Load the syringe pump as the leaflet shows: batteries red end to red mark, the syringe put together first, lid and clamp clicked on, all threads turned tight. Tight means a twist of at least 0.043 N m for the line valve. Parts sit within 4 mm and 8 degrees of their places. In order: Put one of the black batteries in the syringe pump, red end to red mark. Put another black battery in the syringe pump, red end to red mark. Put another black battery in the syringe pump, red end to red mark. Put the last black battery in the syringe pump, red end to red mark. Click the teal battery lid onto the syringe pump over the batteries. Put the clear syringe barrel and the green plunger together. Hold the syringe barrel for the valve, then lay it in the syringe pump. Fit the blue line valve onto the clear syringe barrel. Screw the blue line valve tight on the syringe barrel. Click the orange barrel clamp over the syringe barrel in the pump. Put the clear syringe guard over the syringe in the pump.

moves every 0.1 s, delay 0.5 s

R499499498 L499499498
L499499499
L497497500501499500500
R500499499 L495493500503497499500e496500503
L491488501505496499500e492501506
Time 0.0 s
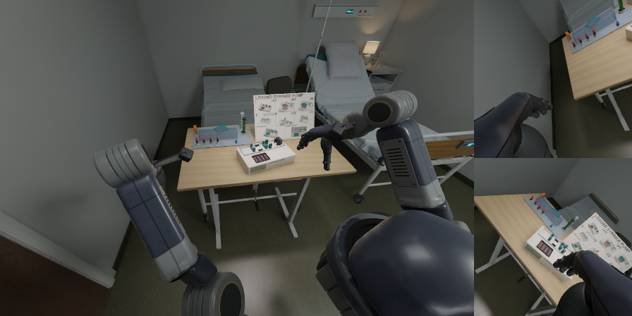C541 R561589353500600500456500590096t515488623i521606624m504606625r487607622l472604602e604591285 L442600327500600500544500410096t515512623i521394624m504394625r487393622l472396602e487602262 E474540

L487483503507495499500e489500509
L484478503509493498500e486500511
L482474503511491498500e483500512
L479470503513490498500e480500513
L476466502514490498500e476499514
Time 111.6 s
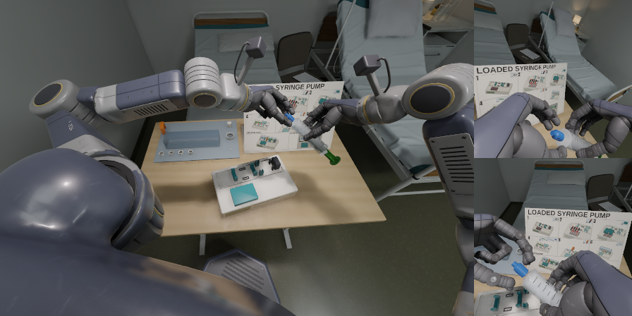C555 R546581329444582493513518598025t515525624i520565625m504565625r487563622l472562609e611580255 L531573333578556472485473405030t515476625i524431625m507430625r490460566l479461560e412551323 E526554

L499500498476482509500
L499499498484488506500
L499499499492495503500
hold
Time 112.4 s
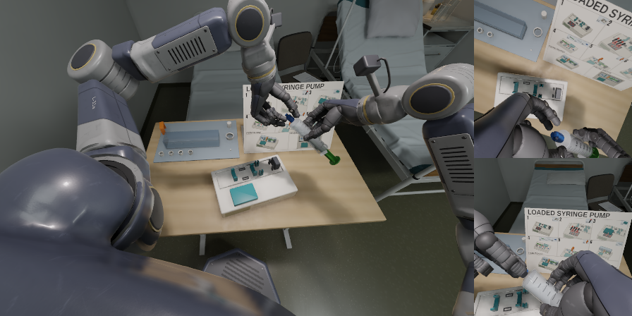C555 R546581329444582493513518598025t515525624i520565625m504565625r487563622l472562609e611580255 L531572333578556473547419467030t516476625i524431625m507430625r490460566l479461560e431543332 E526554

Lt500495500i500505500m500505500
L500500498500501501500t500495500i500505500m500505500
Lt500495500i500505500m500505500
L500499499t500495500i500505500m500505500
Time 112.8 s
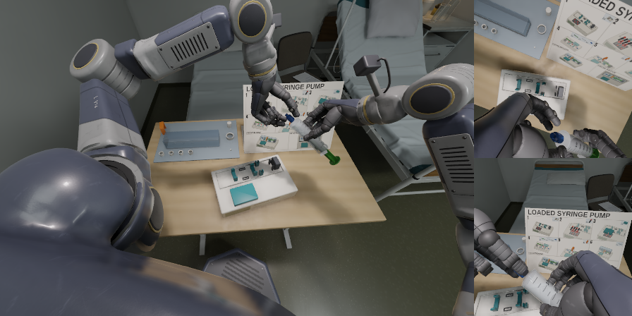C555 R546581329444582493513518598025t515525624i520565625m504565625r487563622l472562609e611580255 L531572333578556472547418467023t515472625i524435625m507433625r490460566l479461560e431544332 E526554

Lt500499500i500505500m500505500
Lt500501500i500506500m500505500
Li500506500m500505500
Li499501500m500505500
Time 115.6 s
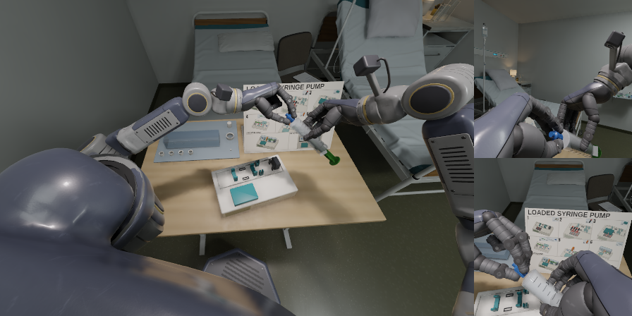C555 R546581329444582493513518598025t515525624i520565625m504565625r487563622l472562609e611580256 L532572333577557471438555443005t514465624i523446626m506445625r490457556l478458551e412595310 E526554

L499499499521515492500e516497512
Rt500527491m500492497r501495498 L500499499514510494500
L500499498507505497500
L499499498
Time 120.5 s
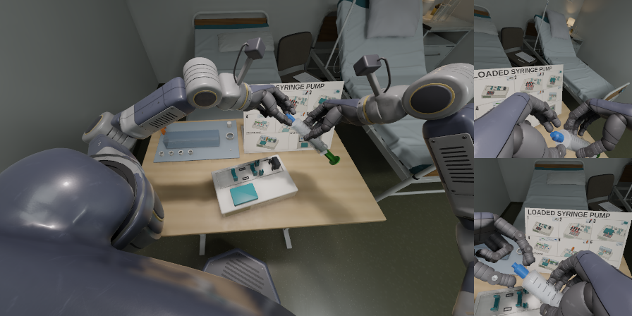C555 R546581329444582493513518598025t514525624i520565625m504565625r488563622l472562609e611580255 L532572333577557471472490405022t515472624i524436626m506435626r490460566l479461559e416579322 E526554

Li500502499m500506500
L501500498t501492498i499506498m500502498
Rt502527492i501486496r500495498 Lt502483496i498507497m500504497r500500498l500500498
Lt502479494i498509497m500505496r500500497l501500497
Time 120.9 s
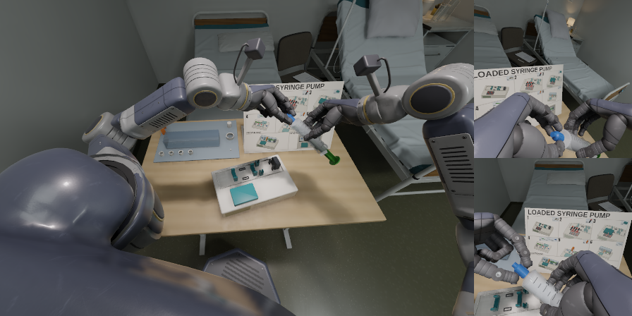C555 R546581329444582493513518598025t514525624i520565625m504565625r487563622l472562609e611580255 L532572333577557471472490405009t515467625i524444627m506443626r490460566l479461559e416579322 E526554

L500499499502501500500t502483495r500500497
L500499499508505498500t502485495r500500497l501499497
L500500498514510495500r500500497
L500500498521516492500m499506497r500500497l500500498
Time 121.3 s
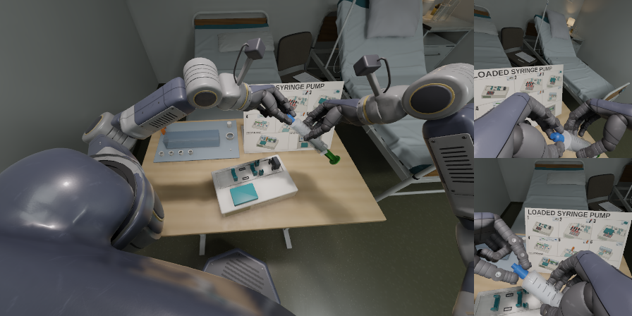C555 R546581329444582493513518598025t514525624i520565625m504565625r487563622l472562609e611580255 L532572333577557471472490405006t515467624i524446626m506446625r490460566l479461559e416579322 E526554

L500500498525520490500r500500497l500500498
L500500499526520490500t501484495i496511496m499506497l500500498e494523481
L500500499526519490500t500482494i496512495m499507497r500499497l500499498
L501499499527519490500t499484494m500505497
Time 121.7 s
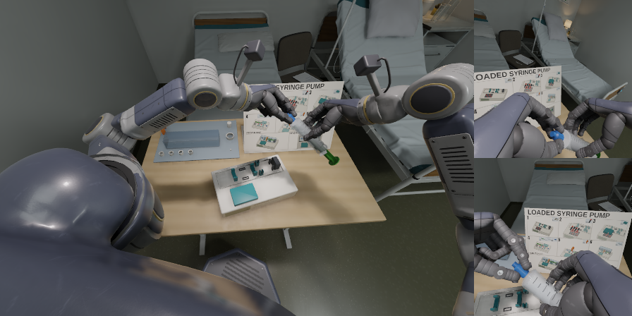C555 R546581329444582493513518598025t515525624i522565625m504565625r487563621l472562609e611580255 L532572333577558472466498406005t515465624i525446626m507445625r490460562l479460555e414583320 E526554

L501499499527519490500t498482493i497514494m500506497l500499499e525538489
L500500498527520490500t498481492i496514494r499499499l500499499
L500500498528521490500t497483494i496513495
L500499498529521489500t496488496i496511496m500502500r499499499
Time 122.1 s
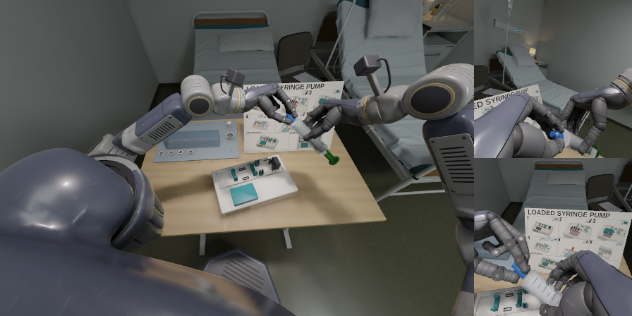C555 R546581329444582493513518598025t515525624i522565625m504565625r487563621l472562609e611580255 L532572333576557471444536425004t517464624i525445627m506446625r490460559l479460553e412594311 E526554

L500499498529521489500t495488496m500501500r500499499
L500499498525518491500t494488496
L500499498518513493500t494485494i496514494
L500500498510507496500t494483494i496515494m501501500r500499500
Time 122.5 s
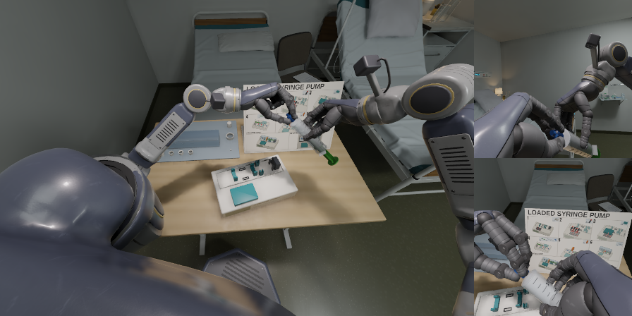C555 R546581329444582493513517598025t515525624i522565625m504565625r487563621l472562609e611580255 L532573333577557471436567463002t518463624i525445626m506448624r490458557l478459551e423607308 E526554

L500500498504503499500t494482493i496516493m501501499
L499499498t493482493
Rt501529490i499487496m500494498r501496499
Lt492482493
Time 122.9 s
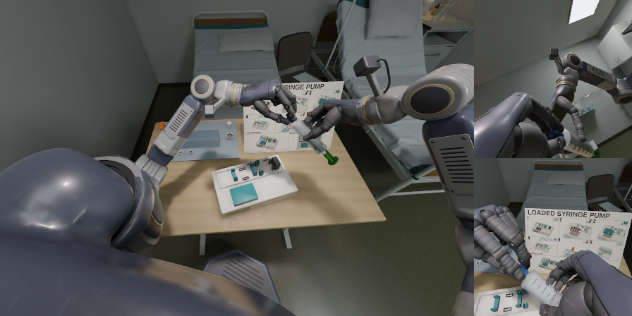C555 R546581329444582493513517598025t515524624i522565625m504564625r487563621l472562609e611580255 L532572333577557471443581510002t519463624i525444627m505449624r490458556l478458551e432608312 E526554

hold
hold
hold
hold
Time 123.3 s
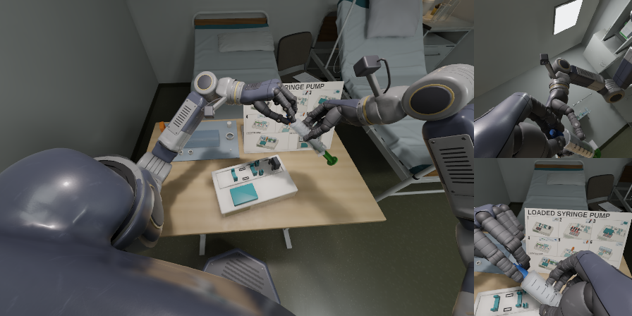C555 R545581329444582493513517598025t515524625i522564625m504564625r487563621l472562609e611580255 L532572333577557471445582517001t519463624i526445626m506449623r490457556l478458551e432608313 E526554

Lt494490496i496509497m500501500
Lt499498500i499502500m500501500
Lt500501500i500499500m500499500
Lt500502500i500498499m500497500
Lt499503499i500497499m500495500
Lt499506500i500493499m500491501r500501501l500501501
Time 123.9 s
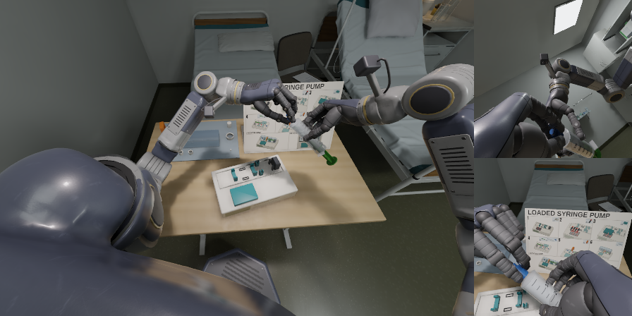C555 R546581329444582493513517598025t515524625i522564625m504564625r488563622l472562609e611580255 L532572333577557471445582517001t519463624i526445626m506449623r490457556l478458551e432608313 E526554

Lt497513500i499485498m501481501r500500503
Lt497510500i498489499m501482501r500502506l501502505
Rt503528490m500493497 Lt497506500m500490501r500501503l501501504
Li498500501m500499501r500503504l501502504
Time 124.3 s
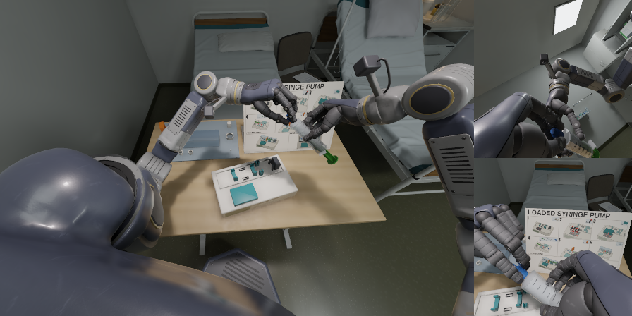C555 R546581329444582493513517598025t514525624i522564625m504565625r488564622l472562609e611580255 L532572333577557471445582517008t519466624i527441626m506446623r490457556l478458551e432608313 E526554

Lr500502503l501501503
Lt499500500i499501500r500501503l500501502
Lr500500502l500500502
Lr500500502
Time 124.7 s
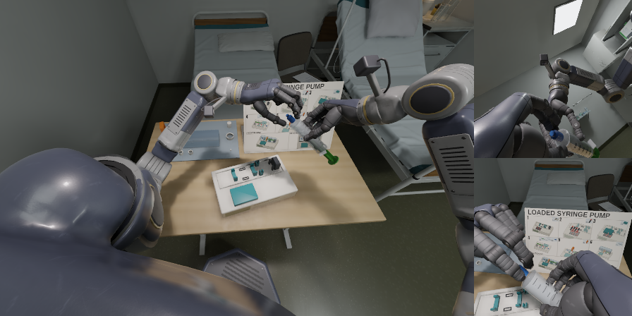C555 R546581329444582493513518598025t515525624i522565625m504565625r488563622l472562609e611580255 L532572333577557471445582517033t516477624i525429625m506428625r490459561l479460555e432608313 E526554

hold
Rt501527491i498485495 Lr500499501l500499501
L496497500
L488490503
L480487508501498502500e488488505
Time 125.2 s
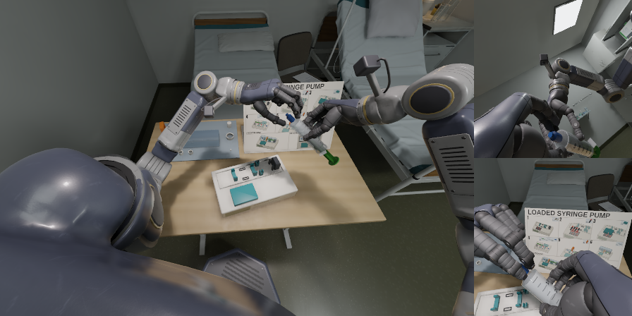C555 R546581329444582493513518598025t516526624i522566626m504565625r488563622l472562609e611580255 L532572333577557471445582517032t515477624i524430625m506430625r490461565l479462559e432608313 E526554

L474491514503496508500e481480508
R496503499500499499500 L471497520504495514500e478473511
R487511500501495495500 L471505525505493520500
R476521501503492490500e493499511 L473511527507491524500
R465532501504488486500e489498517 L474513528507491525500
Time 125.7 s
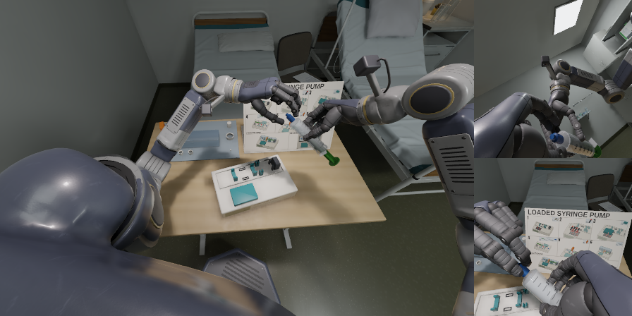C555 R546581329444582493513518598025t516526624i520566625m504565625r488563622l472562609e611580255 L527569335576559472444581517032t515477624i524430625m506430625r490460566l479461560e430606314 E526554

R458539500505486483500e484499522 L476512526506492523500
R455541500506485481500e478499526 L481509520505493519500
R455541501506485481500e474498528 L487506513504495513500
R455542500505485482500e470498529 L494503505
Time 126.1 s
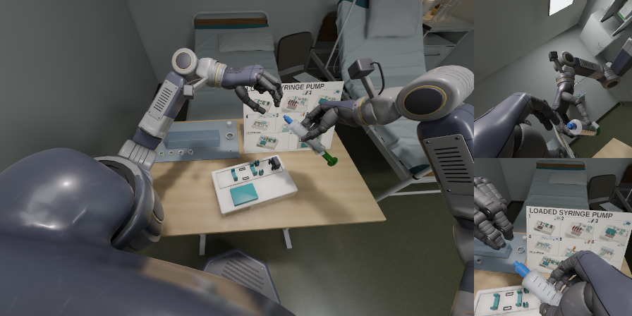C555 R542585329448585491509516598025t516526624i520566625m504565625r488563622l472562609e609580258 L516571345562576482425565516032t515477624i524430625m506430625r490460566l479461560e420593318 E526554

R456542500505485482500e466498529 L499501500501500502500
R458540500505485483500t500526491e463498527
R464535499505487485500e464499522
R474525499504491489500
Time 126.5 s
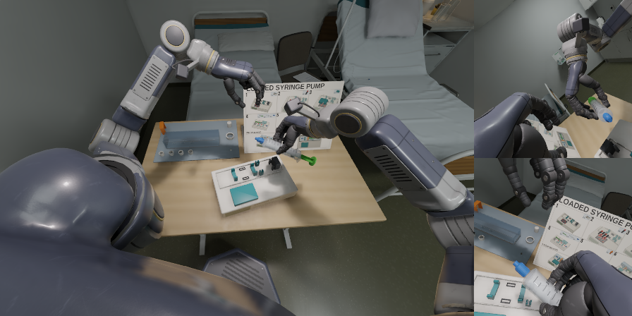C555 R525603330474596490491508599025t516526624i520566625m504565625r488563622l472562609e600579269 L506576355537593495408537510032t515477624i524430625m506430625r490460566l479461560e415580321 E526554

R485515498503495494500
R494506498501498498500
hold
R501499499500500500500
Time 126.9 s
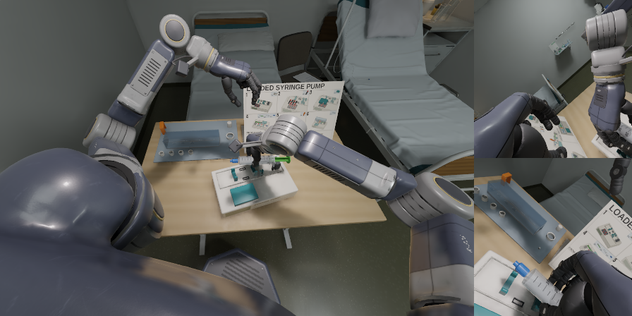C555 R507621330503600494471507595025t516526624i520566625m504565625r488563622l472562609e585578280 L505577357534594496406534510032t515477624i524430625m506430625r490460566l479461560e415579321 E526554

hold
hold
R502502498505497503500
R503506497509495506500
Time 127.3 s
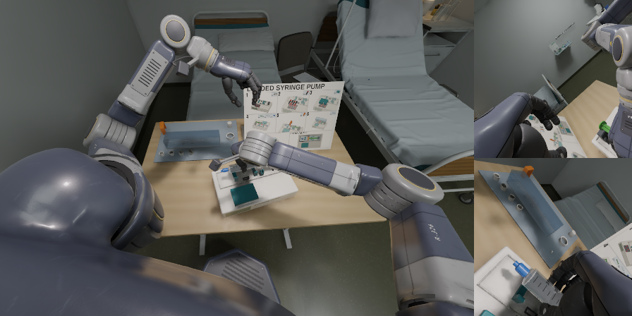C555 R502627331512599497465507593025t516526624i520566625m504565625r488563622l472562609e580579282 L505577357534594496407534510032t515477624i524430625m506430625r490460566l479461560e415579321 E526554

R503510497506496505500t499526491
R502512498
R500512499
R499511499
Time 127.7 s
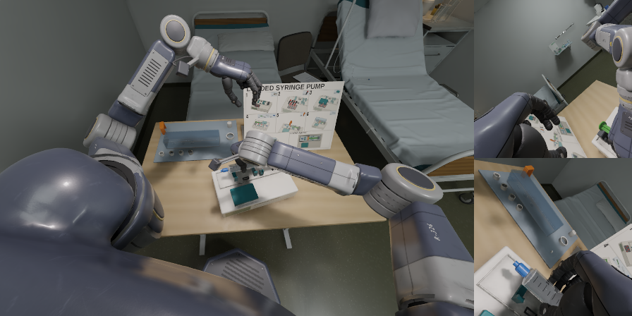C555 R502627331510599500463504593025t516526624i520566625m504565625r488563622l472562609e582580281 L505577356534594496407534510032t515477624i524430625m506430625r490460566l479461560e416580321 E526554

R500510499e500502499
R501509498
R501505498501500500500
hold
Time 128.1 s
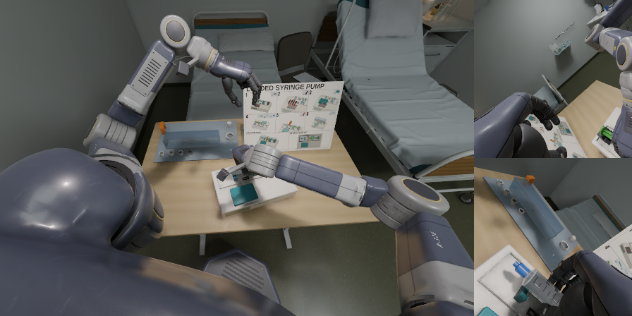C555 R502632331506600506460497592025t515526624i520566625m504565625r488563622l472562609e585584278 L505577357534594496407534510032t515477624i524430625m506430625r490460566l479461560e415580321 E526554

hold
hold
hold
Lt500503501i500495502m500504498
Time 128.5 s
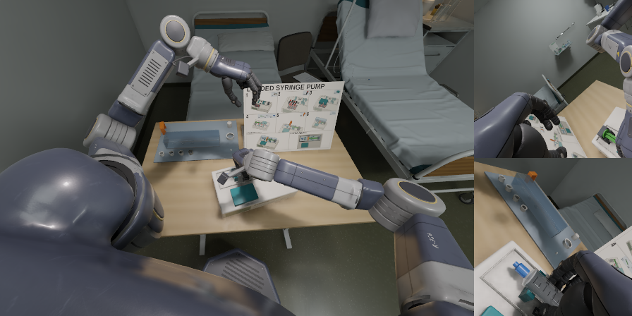C555 R502636331506600506460496591025t515526624i520566625m504565625r488563622l472562609e585586277 L505577357534594496407534510032t515477624i524430625m506430625r490460566l479461560e415580321 E526554

Lt500514502i498483502m499517487
Lt500526501i496473500m499523470
Lt500529498i494472497m500520457
Lt500521496i493482496m501510468
hold
Lm500501494
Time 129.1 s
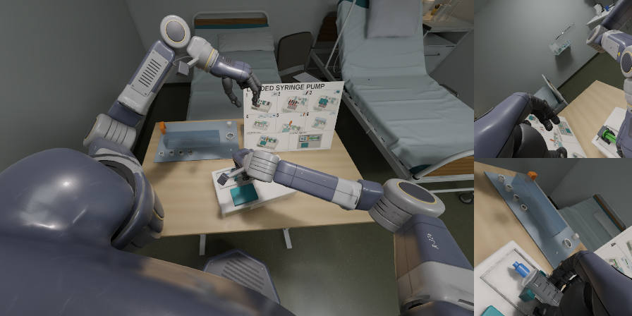C555 R502636331506600506460497592025t515526624i520566625m504565625r488563622l472562609e585586277 L505577357534594496407534510037t515482625i523422627m506437621r490460566l479461560e415580321 E526554

Lm500499496
Li500497499
Rt499523493i500487496m501494498 L500499499t500494502i500503501
Rt499510498i500494499m500497499r500498499 L492504502499495500500t500489502i500511501
